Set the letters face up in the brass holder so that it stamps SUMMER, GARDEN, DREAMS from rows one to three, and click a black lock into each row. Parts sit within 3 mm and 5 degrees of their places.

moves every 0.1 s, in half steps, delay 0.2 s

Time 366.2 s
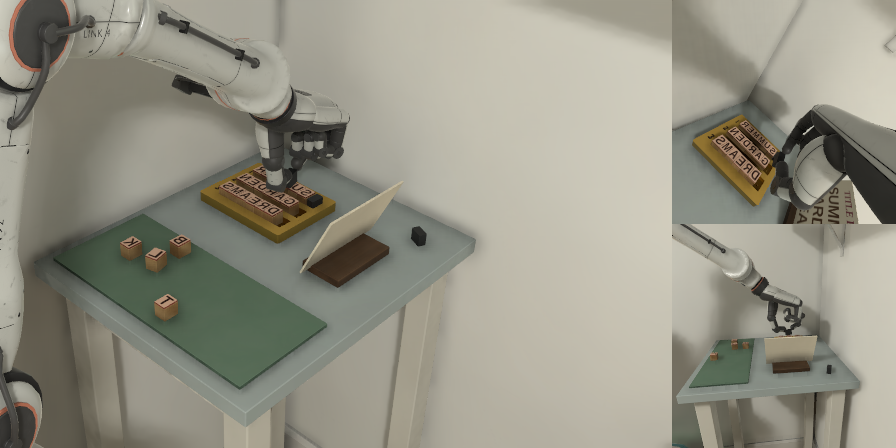C534 R495672534507599514548485587007t525547655i525585657m509564590r486560580l469559573e437567412

R508516503500518500500
R510520502499518498500
R510520502501516497500
R504518500502512499500
R502516499502506499500t500504499r500501499
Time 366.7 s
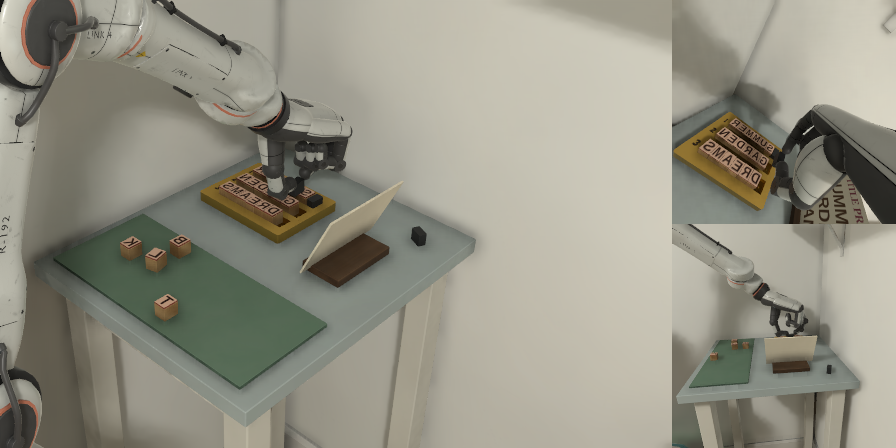C534 R498677535509599513561484577007t525547655i525585657m509564590r486560580l469559573e437569416

R502512499t500503499i500497498m500499501r500500501l501499501
R501506497m500499504r500499503l501499503
R501502497m500499505r500499504l501498504
Rr500499503
hold
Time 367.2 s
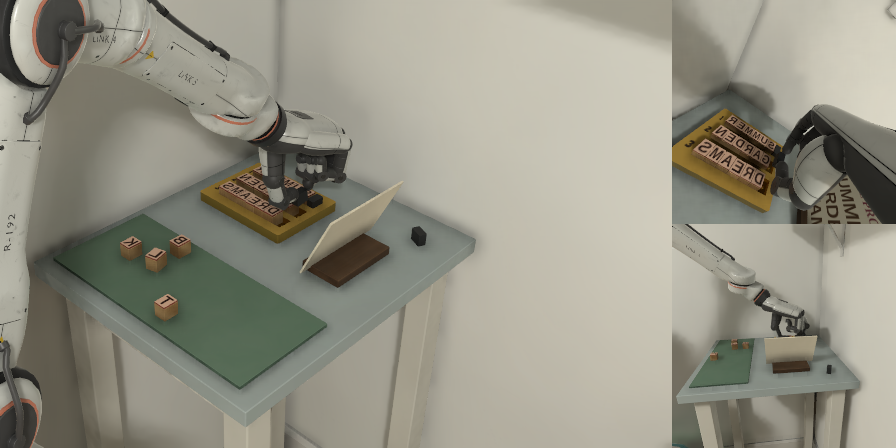C534 R499681535510599513566483574007t524546655i525585657m509563591r486560581l469558574e438570419

Ri500498499m500500502r500499501l501500501
hold
hold
hold
R498504496502500504500
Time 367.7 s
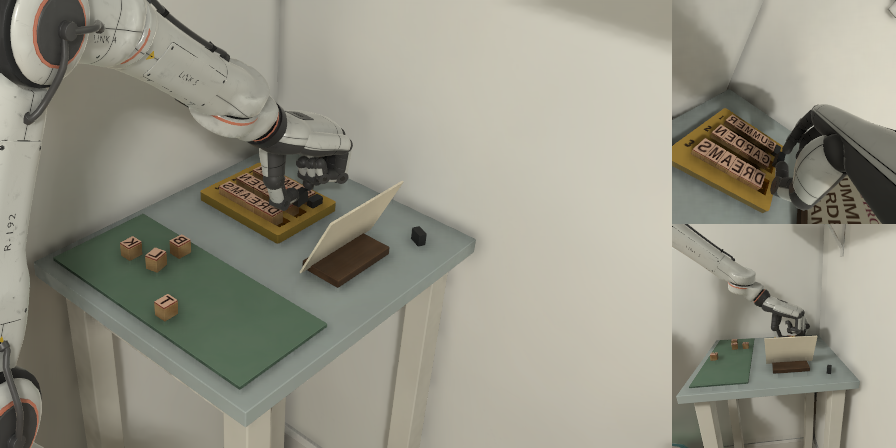C534 R499681535511599513565483574006t524547655i525586657m509563596r486559585l470557577e438570419

R501508497503500507500
R501512497503500507500
R499510498
R499508498
R499506498
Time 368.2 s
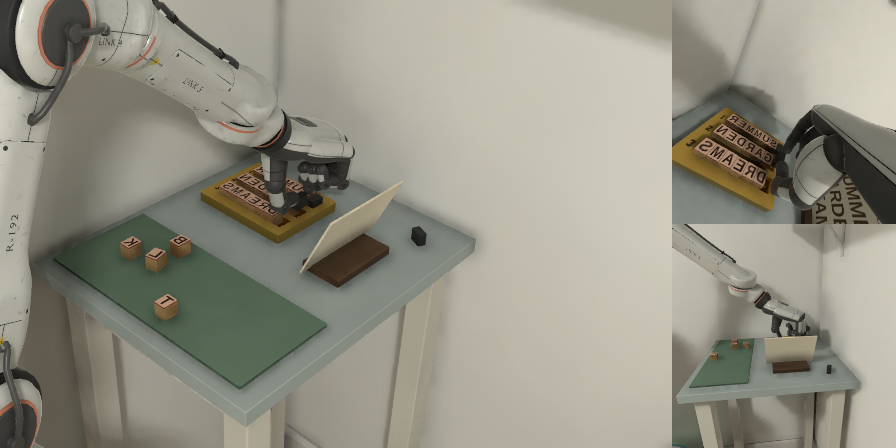C534 R499683535506599515566485574006t524547655i525586657m509563596r486558585l470557577e439570419

R497504499
R497502499
R500500500
R499502498
R499504498
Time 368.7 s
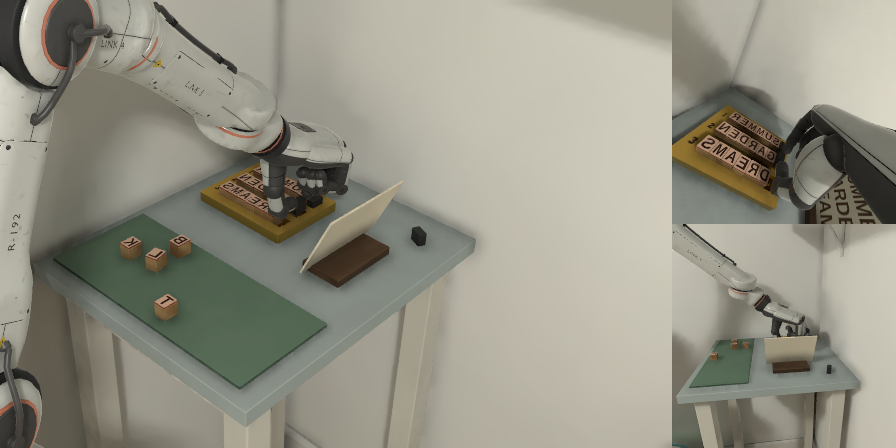C534 R498685535506599515566485574006t524547655i525586657m509563596r486558585l470557577e439571420

R498504496
R498502496
R498500496
R500500496
R503500497498500501500
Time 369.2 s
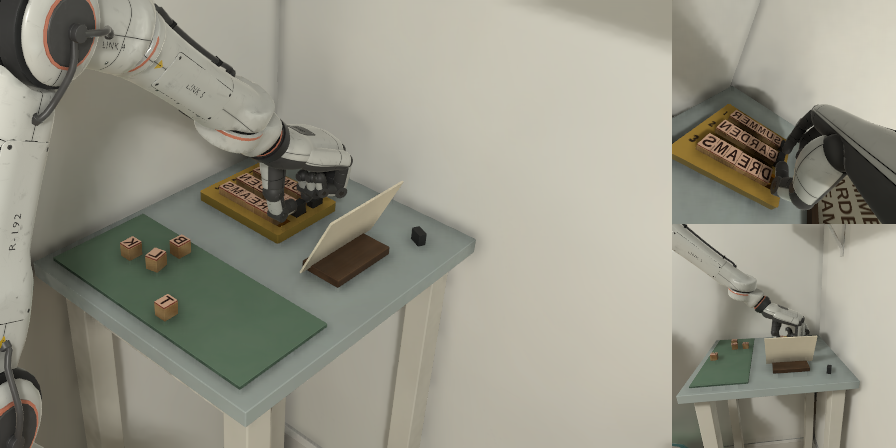C534 R498686535506599515566485574006t524547655i525586656m509563596r486558585l470557577e440571421

R504500498
R502502499
R501502497
R501502497498500501500
hold
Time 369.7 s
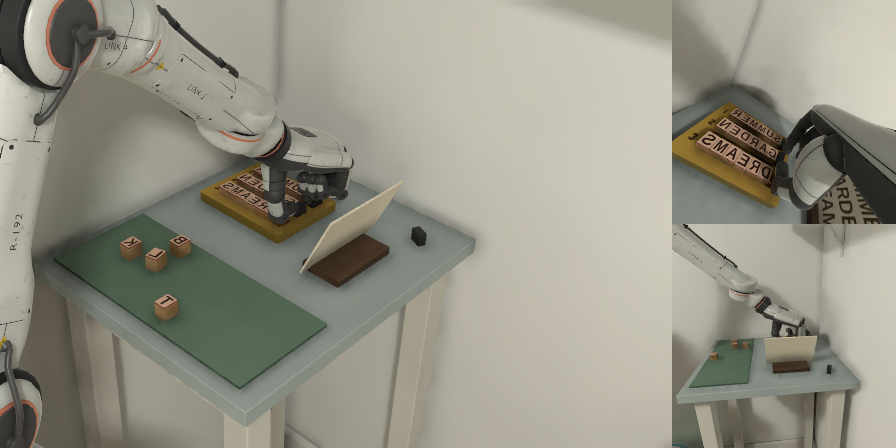C534 R499687535506599514566486574006t524547655i525586657m509563596r486558585l470557577e440571421

hold
R499498498
hold
Rt500502499r500500501l500500501
Rt500501500i500499500r500500501l500500501
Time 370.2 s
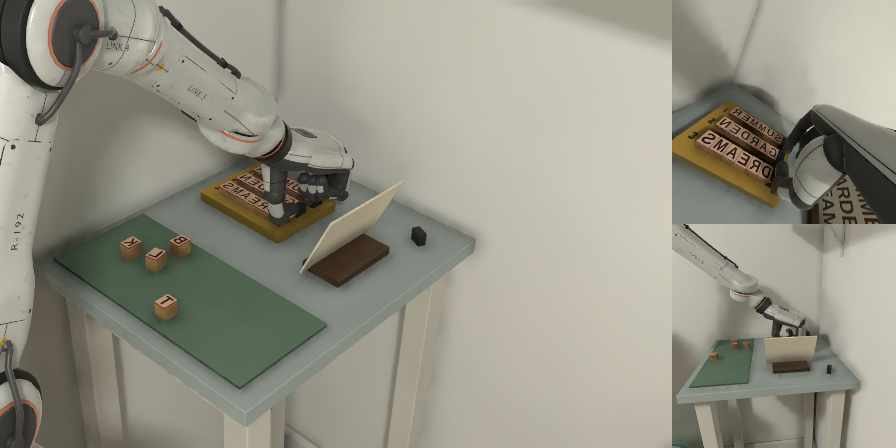C534 R499688535506599513566487574006t524547655i525586657m509563596r486558585l470557577e440571422

Rt500499500i500501500r500500499l500500499
Rt500498500i500502500r500500499l500500499
hold
Ri500502500m500500503r500500503l501500502
Rr500499506l501498504
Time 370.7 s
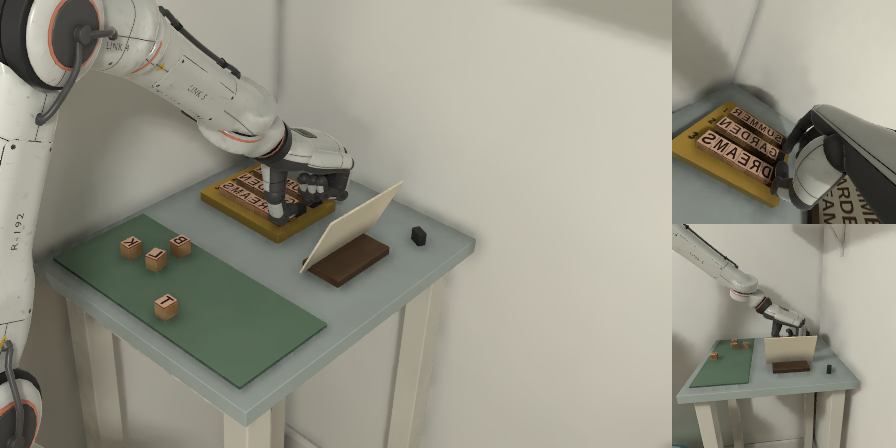C534 R499688535506599513566487574008t524546655i525587657m509563596r486558585l469557577e440571422

Rm500500503r500499507l501498504
Rm500500503r500498504l501498504
Rm500500503r500500503l500500503
Rm500500503l500500502
Rm500500503l500501502
R502490499m500500503
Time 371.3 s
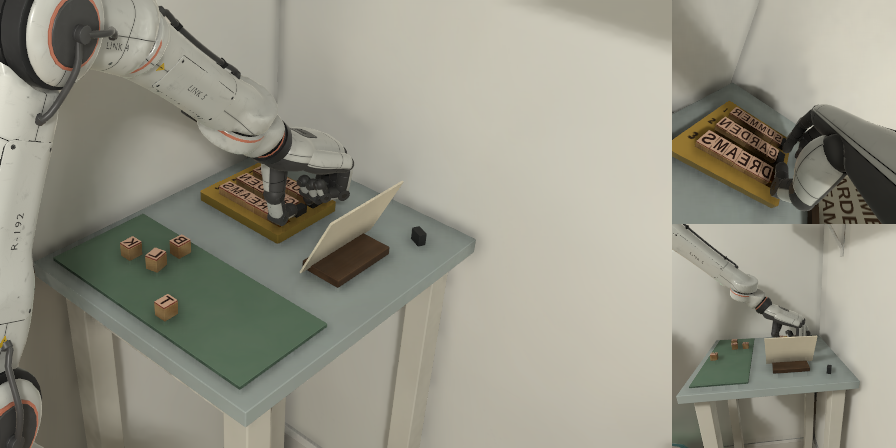C534 R499688535506599513566487574010t524545655i525589657m509562601r486557593l470555583e440571422

R502480499
R504468498m500500502r500500501
R506456499t500497500i499503500
R505436498
R503416492t500497500
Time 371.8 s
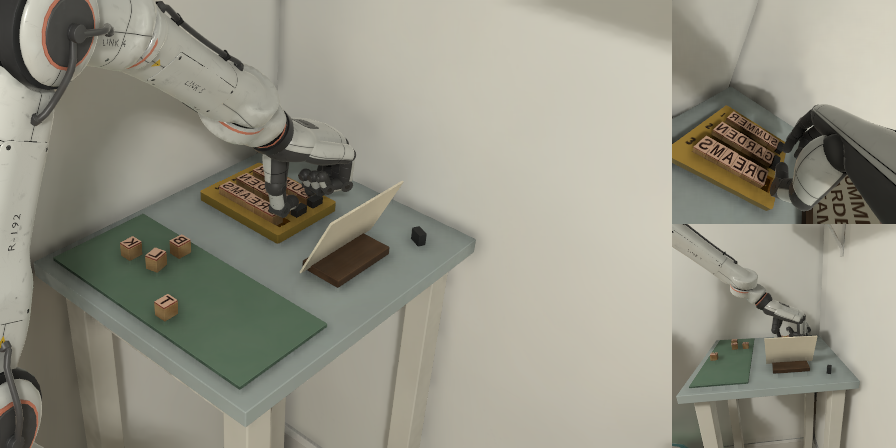C534 R499683535506599513566486574010t524545655i525589657m509562605r486557594l470556584e440571420

R504402480
R507398473
R515398460
R523406453
R538420448500494500500
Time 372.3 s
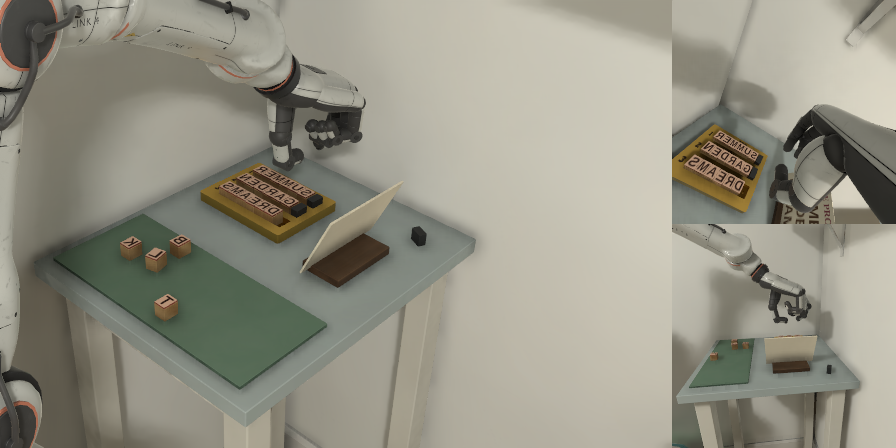C534 R501659531506599514566486574014t524542655i524592657m509562606r486557594l470556584e435566409

R548436450500488500500
R553462461497482499500
R550484475498476496500
R549500487500470496500
R549508491500468496500
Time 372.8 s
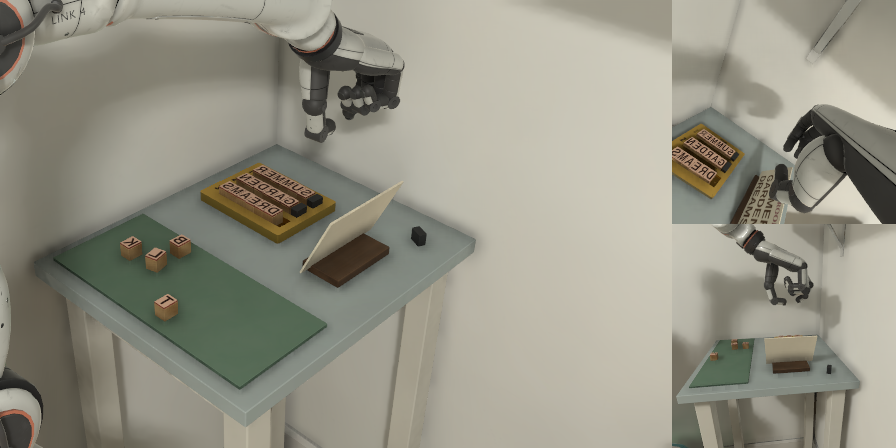C534 R512642519506599514558486580014t524542655i524592657m509562606r486557594l470556584e433564399

R549516498500466496500
R550522504501464493500
R554532508504460494500
R560544512504456494500
R565560517504454494500
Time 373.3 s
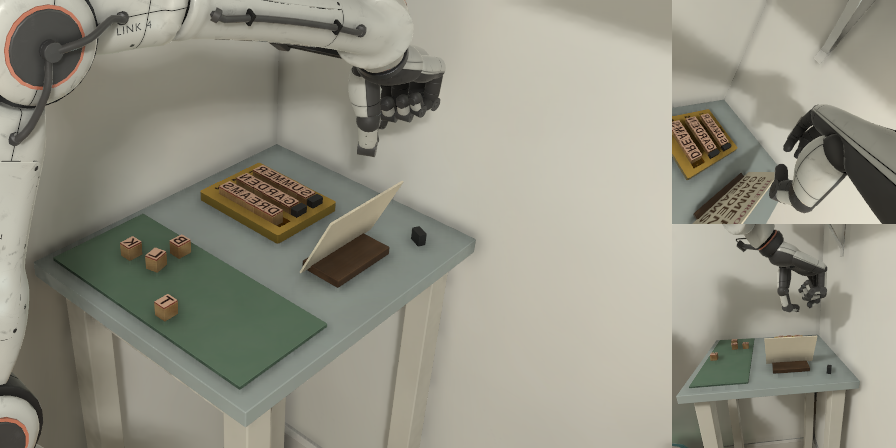C534 R526646519506599515528483594014t524542655i524592657m509562606r486557594l470556584e443567406

R562572520505454496500
R555584519505460496500
R547592516505468496500
R532590512505476496500
R519578507504486498500
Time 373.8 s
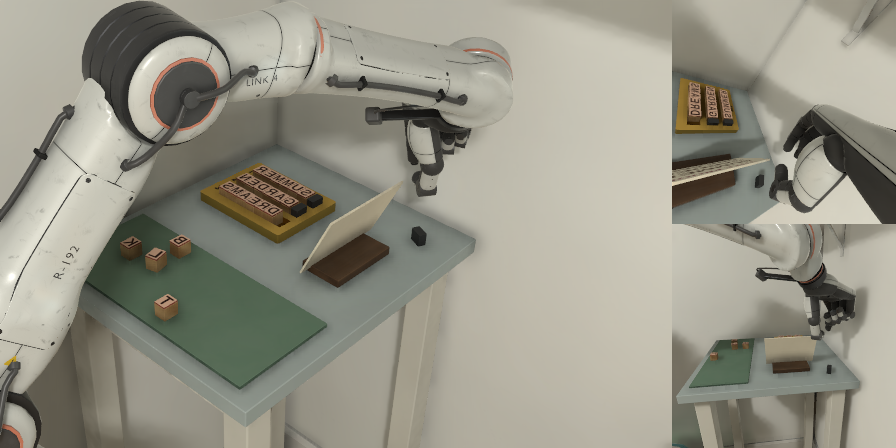C534 R542665525504598520488481597014t524542655i524592657m509562606r486557594l470556584e467581419

R508560503502494499500
R503544501502498499500
R500526500
R499514498
R499506498
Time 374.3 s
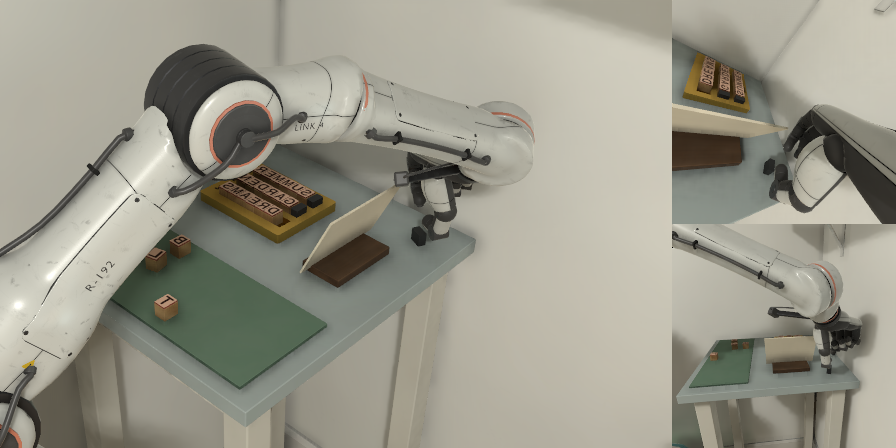C534 R546683526503597522478479595014t524542655i524592657m509562606r486557594l470556584e478592425

hold
hold
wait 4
R497502499
R497506499
R497512499499502498500
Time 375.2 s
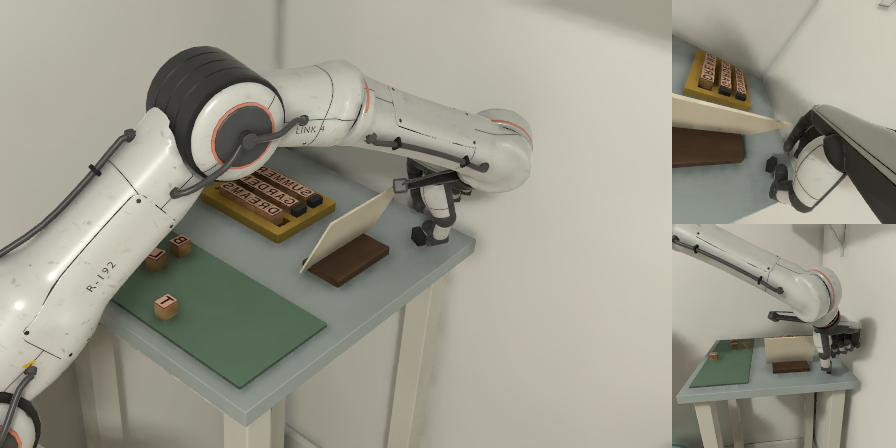C534 R546684526503597522478479595014t524542655i524592657m509562606r486557594l470556584e478593426

R497516499
R497516499
R497516499
R499510498
R499506498
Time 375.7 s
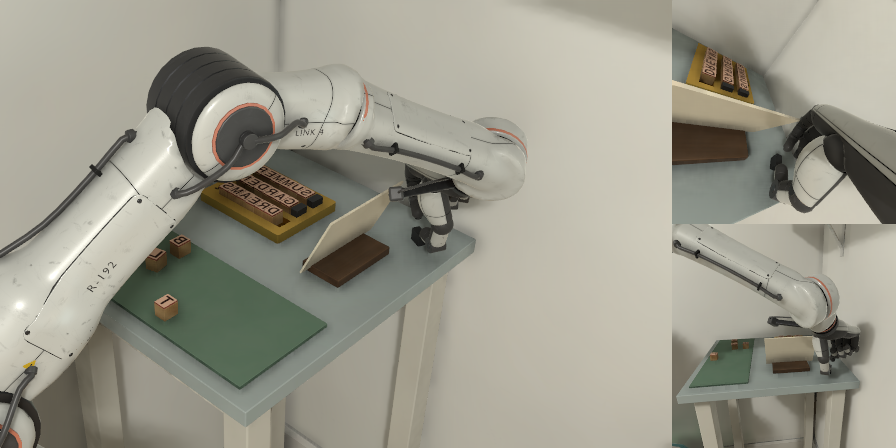C534 R546688526504598522479480596014t524542655i524592657m509562606r486557594l470556584e478593426

hold
hold
Rt500504500i500497500
Rt500507500i501495500
Rt500506500i501495500
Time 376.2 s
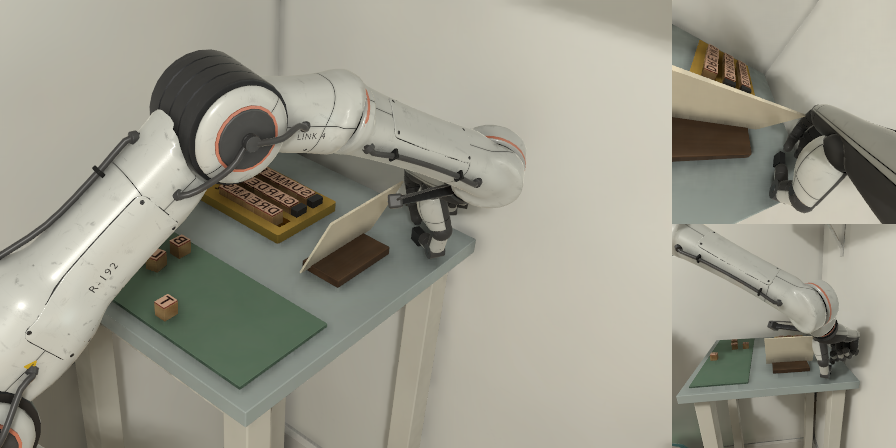C534 R546690526504597522479479595014t524542655i524592657m509562606r486557594l470556584e479594427

Ri501494500
Rt500496500i500499500
Rt500499499i500497498m500500499r500500499l501500499
Rt501502498i501496497m500499495r500500496l501500496
Rt501505499i501495498
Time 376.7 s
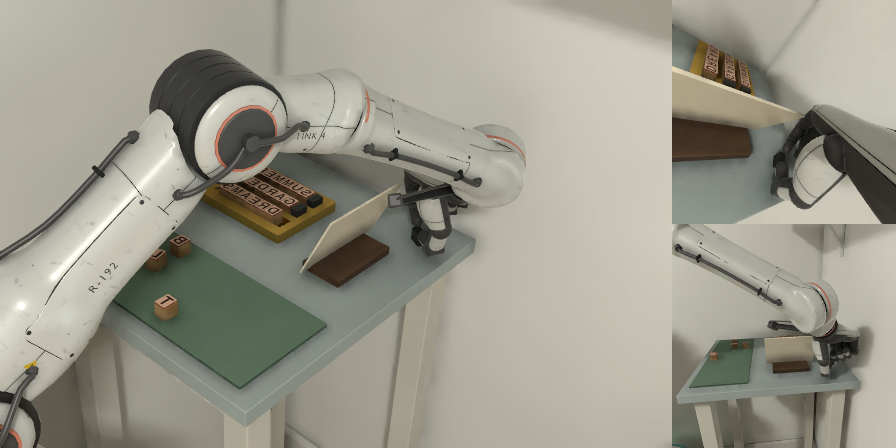C534 R546690526504597522479479595008t524546655i525586657m509562606r486557594l470556584e479594426

Rm500500495r500500496l501501496
Rt500504499m500500495r499500496l501501496
Rr499500496
Rm500500496r500501496l500501497
Rm500500496r500501496l500501497
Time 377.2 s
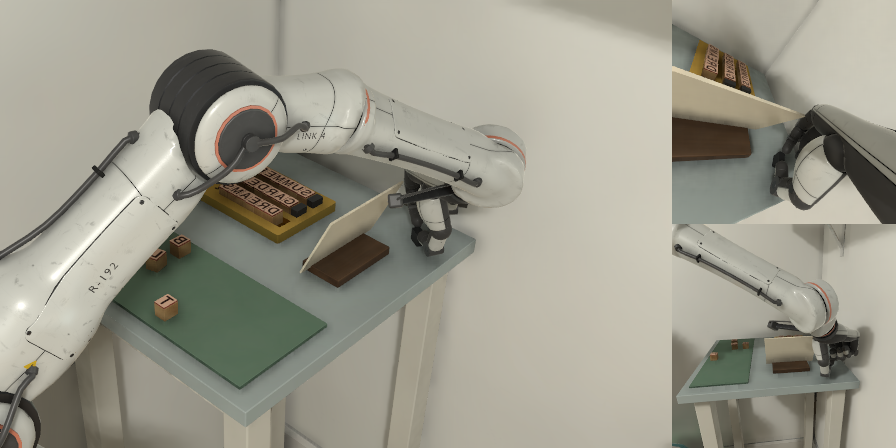C534 R546690526504597522479479595006t525546654i526586657m509562598r486557588l470557578e479594427

R499496498
R499490498m500500496r500501496l500501497
R499478498
R497464499m500501497r500501497l500501498
R498450501m500502498r499502498
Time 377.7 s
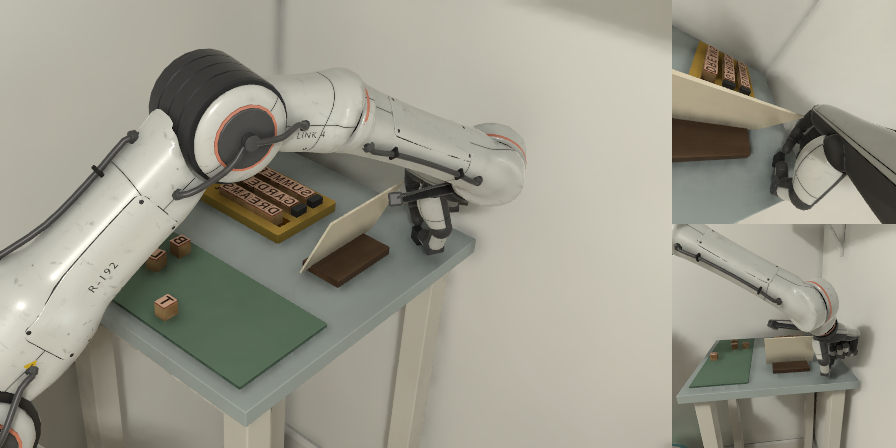C534 R546689526504598522479479595006t525547654i525586657m509562592r486558582l469558574e478594426

R496434502500502500500
R495420502498504496500
R485408507494514487500
R477406513493524479500
R466418517492532477500
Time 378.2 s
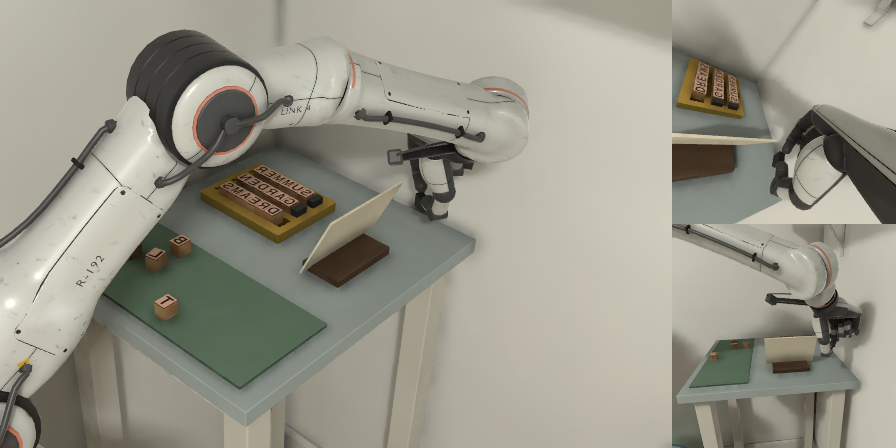C534 R546672527507598521481481596007t525547654i525586657m509564589r486560580l469559573e474588424

R462440517490536478500
R459458516491534480500
R460470514494530483500
R460480509497528488500
R459486507497526493500
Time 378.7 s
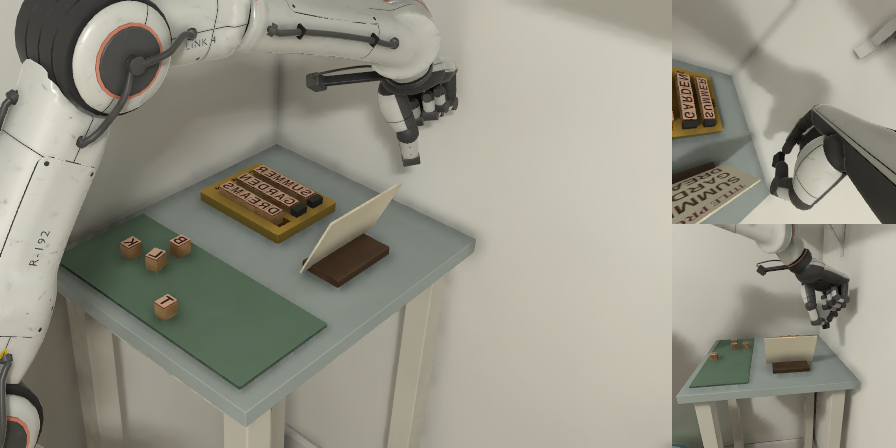C534 R538655531529595508508489599007t525547654i525586657m509564589r486560580l469559573e454574419

R460492505498526495500
R457498502501526497500
R452502500502526499500
R447504500504526500500
R444510497508526503500
